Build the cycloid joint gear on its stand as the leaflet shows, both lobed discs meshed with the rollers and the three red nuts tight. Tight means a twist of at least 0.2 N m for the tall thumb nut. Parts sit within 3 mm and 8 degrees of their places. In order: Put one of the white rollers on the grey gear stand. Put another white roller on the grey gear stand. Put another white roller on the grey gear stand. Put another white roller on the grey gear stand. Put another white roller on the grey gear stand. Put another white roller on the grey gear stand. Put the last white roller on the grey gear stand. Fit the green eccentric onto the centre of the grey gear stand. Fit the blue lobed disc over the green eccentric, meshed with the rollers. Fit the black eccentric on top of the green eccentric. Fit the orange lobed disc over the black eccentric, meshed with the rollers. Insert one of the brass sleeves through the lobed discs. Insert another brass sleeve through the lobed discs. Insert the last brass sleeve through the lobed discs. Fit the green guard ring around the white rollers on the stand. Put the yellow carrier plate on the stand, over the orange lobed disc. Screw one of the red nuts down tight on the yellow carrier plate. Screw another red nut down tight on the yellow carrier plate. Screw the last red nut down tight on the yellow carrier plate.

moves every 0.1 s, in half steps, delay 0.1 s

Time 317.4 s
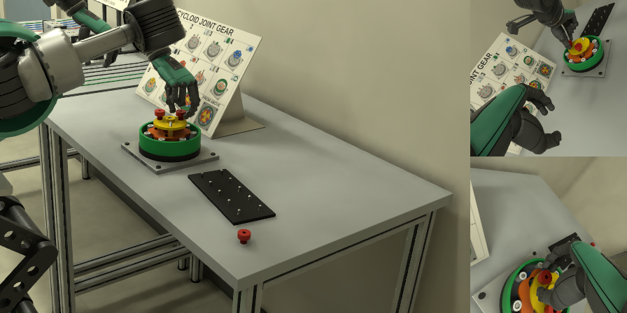C524 R478627595500600501593500464033t515523624i524570625m506571625r490540566l479539560e472559522 L417613639501600500400501509036t515479625i524428626m506428625r490460566l479461559e310578636

hold
hold
hold
hold
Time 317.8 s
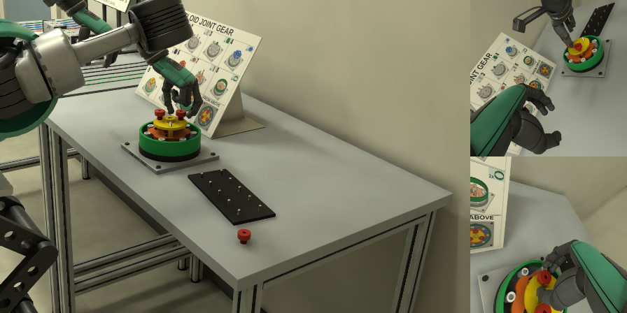C524 R478627595500600501597500477033t515523624i524570625m506571625r490540566l479539560e473558521 L417613639500600500400501509036t515479625i524428626m506428625r490460566l479461559e310578636

Rt500502500i500499500m500498500
Rt500505500i500496500m500495500
hold
Rt500504500i500496500m500495500
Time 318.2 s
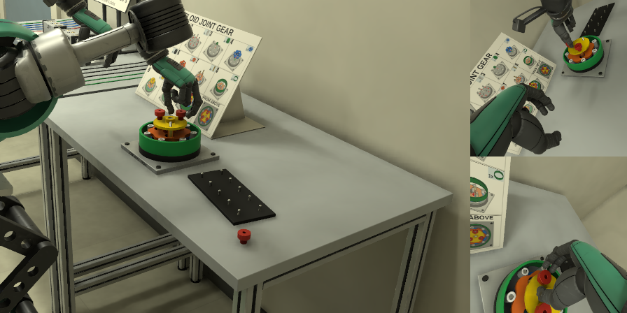C524 R478627595500600501597500477028t515526624i524568625m506568625r490540566l479539560e473558521 L417613638501600500400501509036t515479625i524428626m506428625r490460566l479461559e310578636

Rt500504500i500496500m500495500
Ri500496500m500495500
Rt500499500i500501500m500499500
Rt501511497i499495499m500495498r500500499l500500499
Rt502524491i498489496m500489494r500500497l500500497
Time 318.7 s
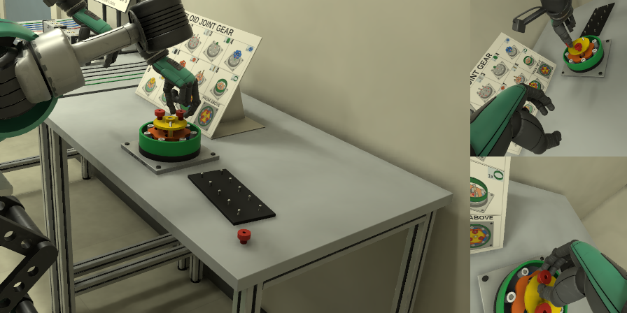C524 R478627595500600501597500477021t515529624i524565625m506564626r490540566l479539559e473558521 L417613638500600500400501509036t515479625i524428626m506428625r490460566l479461559e310578636

Rt503529488i498486495m500486493l501500497
Rt503527489r500500497
R500498500500506500500t504527490i498485496r500500497l501501498
R498498502500514500500t504530488i498484495m499485494l500500498
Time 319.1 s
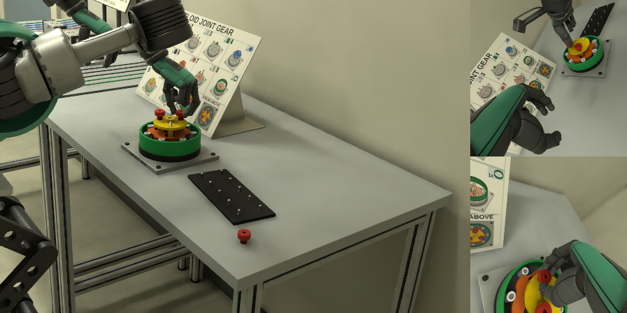C524 R478627595500600501597500476017t515531624i523564625m506562625r490540562l479539556e473558521 L417613638501600500400501509036t515479625i524428626m506428625r490460566l479461559e310578636

R498498502500530500500r500500497l500500498
R500498502500548500500t505531486i498483493m499484493r500500497l500500498
R500498502500576500500t507531486l500501498
R502498502500598500500i497484494r500501497l500501498e465532558
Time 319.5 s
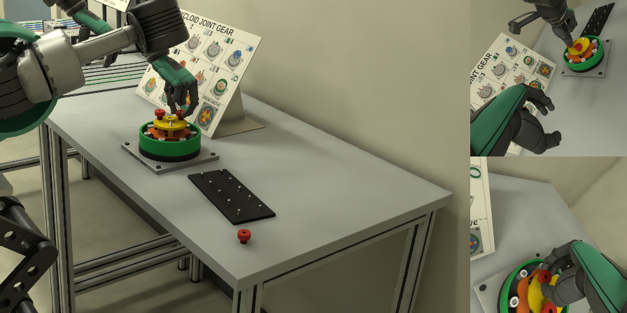C524 R478627595500600501584500446015t510532623i525562625m506563625r490540559l479540553e470562527 L417613638500600500400501509036t515479625i524428626m506428625r490460566l479461559e310578636

R502498500500610500500
R500498498500606500500t513531486m499482491l500501498e460528553
R500496500500572500500t517530487r499501499
R502496502500532500500t518529487i496484494m500486493l500501499
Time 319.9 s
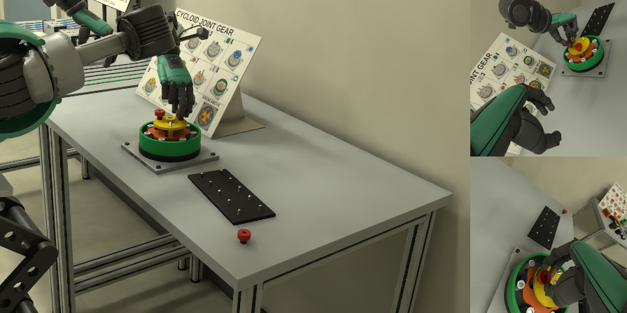C524 R478627595501600501531500405011t506536622i525563625m505559624r490541557l478541551e462568537 L417613638501600500400501509036t515479625i524428626m506428625r490460566l479461559e311578636

hold
Rt518527488i496481493m500489495r500502499
Rt514522491i496485494m499491495r500501499
Rt506509497i498494498m499497498
Rt499500500i501500500m500501500r500499501
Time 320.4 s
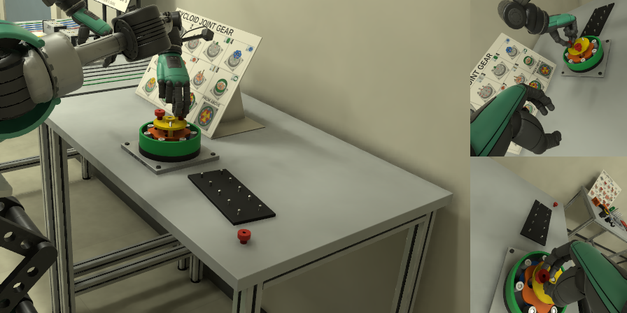C524 R477627595501600501528500404011t507536622i524564625m506558624r490543556l478542551e462568538 L417613638501600500400501509036t515479625i524428626m506428625r490460566l479461559e310578636

Rt500499500i501501500m500501500
Rt501498500i501501500m500502500
Rt502498500i500502500m500502500
Rt503494500i500505500m501505500l500499501
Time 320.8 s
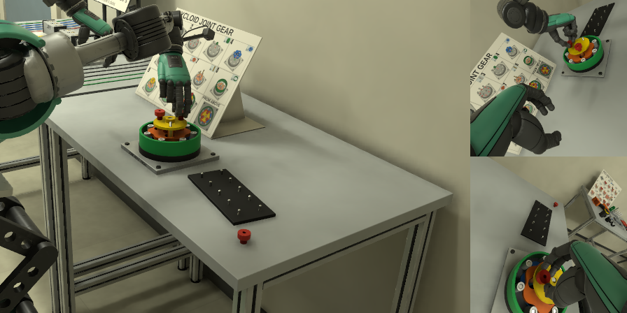C524 R478627595501600501528501404017t506532622i525566625m506562624r490542557l478542551e462568538 L417613639501600500400501509036t515479625i524428626m506428625r490460566l479461559e311578636

Rt507489501i499508500m501510500r500499504l500498504
Rt509487502i499506500m501512500l500499503
Rt506493502i499502500m500508501r500498504l501499505
R502496498500498500500m500502501r500499505l501499504
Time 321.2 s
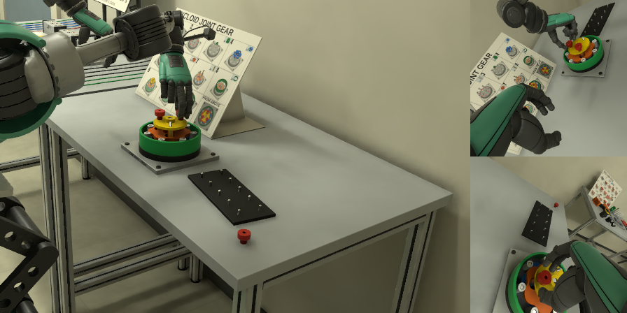C524 R478627596501600501528501404039t514520624i524573625m507574625r490540561l478540555e462568538 L417613639500600500400501509036t515479625i524428626m506428625r490460566l479461559e311578636

R505478483500490500500t500501500l501499504
R513460466500480500500t500501500m500498500r500501503e526450459
R528470435502464500500r500500502l500500502e543428424 Le500498500
R538494407500450500500r500500501e555434398
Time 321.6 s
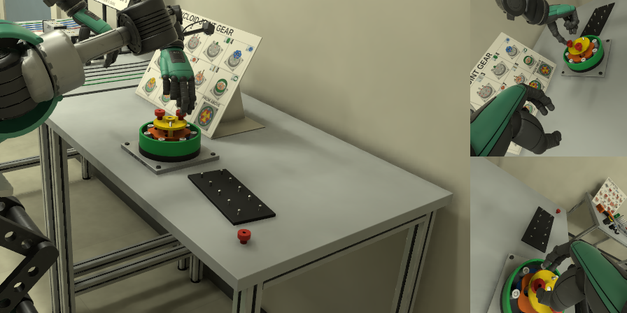C524 R481622589501600502541501409037t515521624i524572625m507573625r490540565l479539559e467559530 L417613639501600500400501509036t515479625i524428626m506428625r490460566l479461559e311578636

R541514390500442500500r500500501e552438380
R541520390500440500500e541448376
R539522390498440500500e538470368
R539522390498440500500e534492361
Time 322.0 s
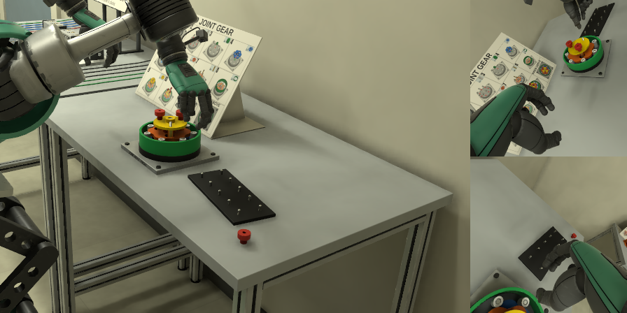C524 R490626567501600502574501433037t515521624i524572625m507572625r490540566l478539560e477549504 L417613639501600500400501509036t515479625i524428626m506428625r490460566l479461559e310578636

R541522390498440498500e525504352
R541520390500440498500e515524340
R539522390500440500500e506564323
R539522390500442500500e486592312
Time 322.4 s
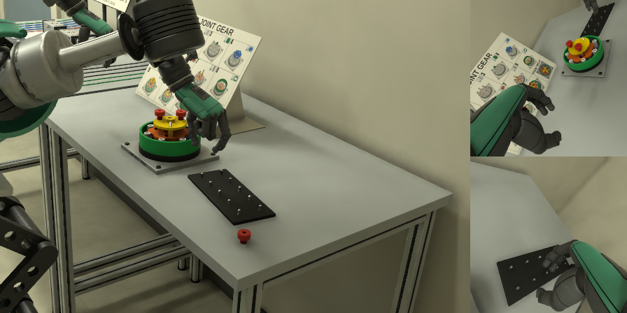C524 R498630545500600502596501471037t515521624i524572625m507572625r490540566l478539560e481555471 L417613639501600500400501509036t515479625i524428626m506428625r490460566l479461559e310578636

R541522390498442500500e458612312
R541524390498440498500e422620320 Le500502500
R543522388500440498500e393614339
R542522386500442498500e375596366
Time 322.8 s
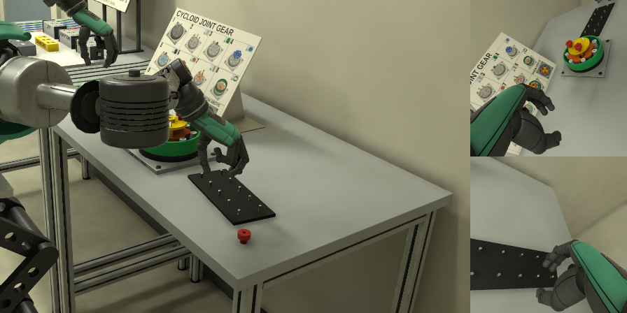C524 R506635523499600502599500513037t515521624i524572625m507572625r490540566l478539560e467578435 L417613639501600500400501509036t515479625i524428626m506428625r490460566l479461559e310578636

R540524386498442500500e372582399
R541524388498440500500
R538522397500442500500
R536518407500448498500
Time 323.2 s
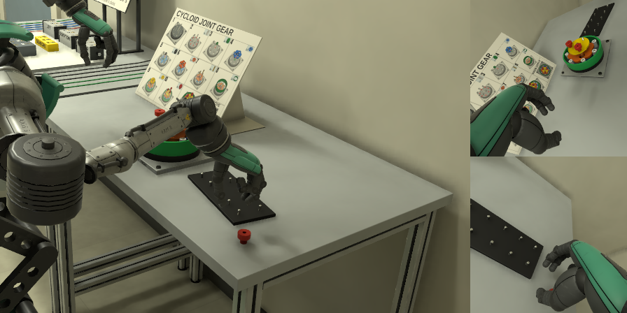C524 R514640501499600501586500551037t515521624i524572625m507572625r490540566l478539560e445591419 L417613638501600500400501509036t515479625i524428626m506428625r490460566l479461559e310578636

R523512440500466498500
R510504474
hold
R500498502500500500500
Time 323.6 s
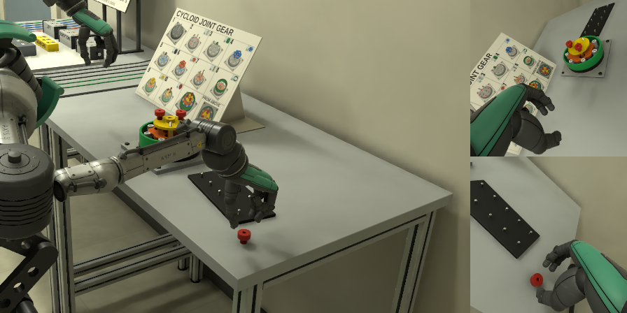C524 R517641493500600502577499563037t515521624i524572625m507572625r490540566l478539560e440592417 L417613638501600500400501509036t515479625i524428626m506428625r490460566l479461559e311578636

hold
hold
R498520500e500506502
R498540500e500508502
R500544500
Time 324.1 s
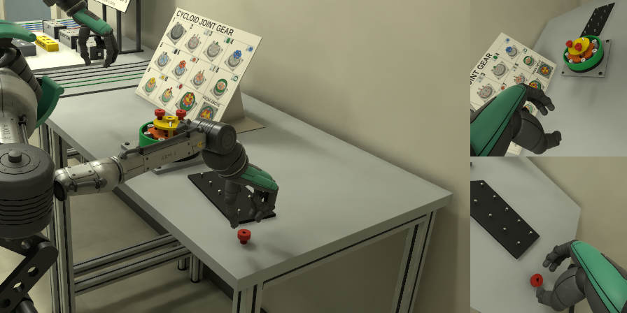C524 R517644494500600502577499564037t515521624i524572625m507572625r490540566l478539560e440593417 L417613638501600500400501509036t515479625i524428626m506428625r490460566l479461559e311578636

R500534500
R500518500
hold
hold
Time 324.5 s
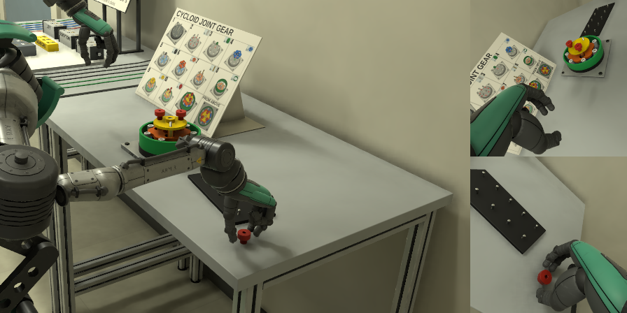C524 R517650494500600502577499564037t515521624i524572625m507572625r490540566l478539560e440593417 L417613638501600500400501509036t515479625i524428626m506428625r490460566l479461559e311578636

hold
Rt500505500i500496500m500495500
hold
Ri500496500m500495500
Rt500504500i500496500m500495500
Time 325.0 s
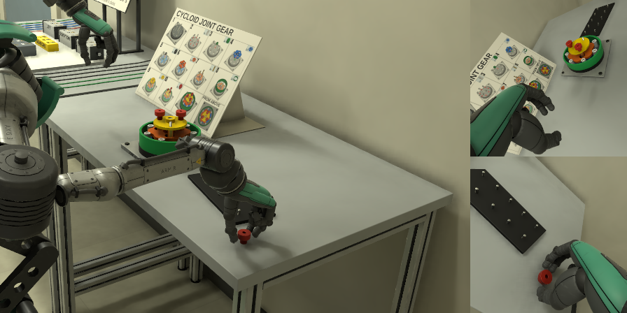C524 R517650494500600502577499563029t515525624i524569625m507568625r490540566l478539560e440593417 L417613638501600500400501509036t515479625i524428626m506428625r490460566l479461559e311578636

Rt500504500i500496500m500495500
Rt500504500i500495500m500495500
Rt500504500i500495500m500498500
Rt500499500i500495500m499500500
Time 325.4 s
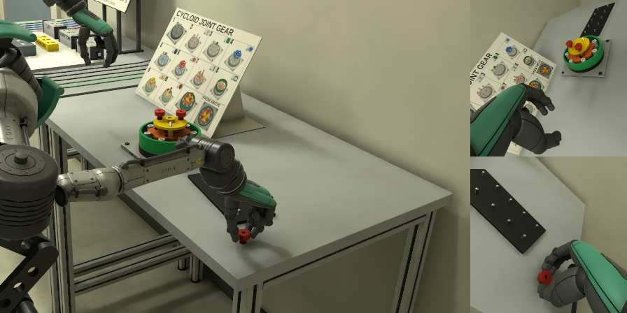C524 R517650494500600502577499563021t515528625i524564625m507564626r490540566l478539560e440593417 L417613638501600500400501509036t515479625i524428626m506428625r490460566l479461559e311578636

Rt500504499i499499500m499497499
Rt501510498i499497499m499495498r500500498l500500498
Rt501512497m500494498r500500497l501500497
Ri499496498m500496498r500500497
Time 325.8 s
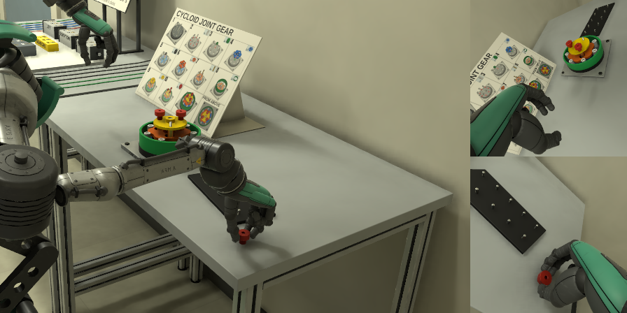C524 R517650494500600502577499563019t515529624i524563626m506563625r490540565l478539559e440593417 L417613638501600500400501509036t515479625i524428626m506428625r490460566l479461559e311578636

Rt501511497i499494498m500494498r500500497l501501497
Rr500500497
Rr500500497l501500498
Rt501511497r500500497l500500498
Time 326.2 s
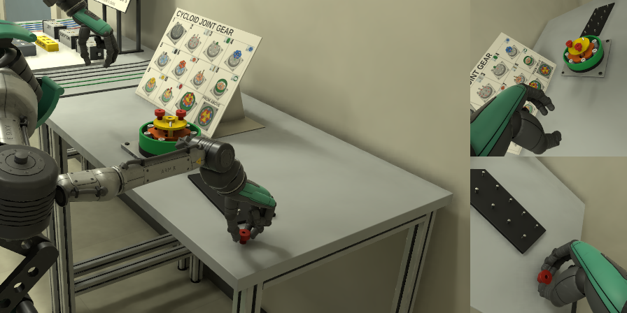C524 R517650494500600502577499563018t515530624i524563625m506562625r490540561l479540555e440593417 L417613638501600500400501509036t515479625i524428626m506428625r490460566l479461559e311578636

R500488500l500500498
R498466502500498500500t501512497m500493498r500501497l500500498
R489450522500488500500l500501498
R472448555500474500500i499493498
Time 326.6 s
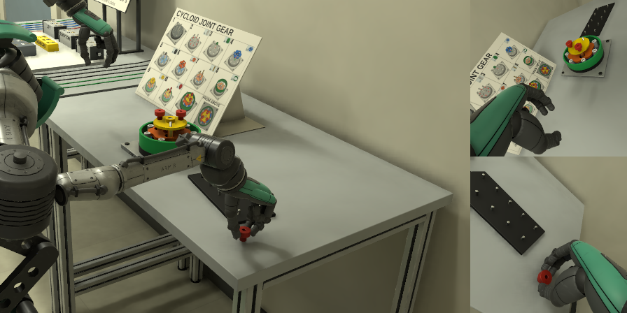C524 R517645494500600502577499564018t515530624i524563625m506562626r490540558l479540553e440592417 L417613638500600500400501509036t515479625i524428626m506428625r490460566l479461559e311578636

R459456584498460500500t501513496m500493497r500501499l500501499e541486516
R453464599498452500500l500501499e552480520
R452470603500450500500t501514496r499501499e559474527
R450472603500450500500t501515496i499493498r499501499e564468534
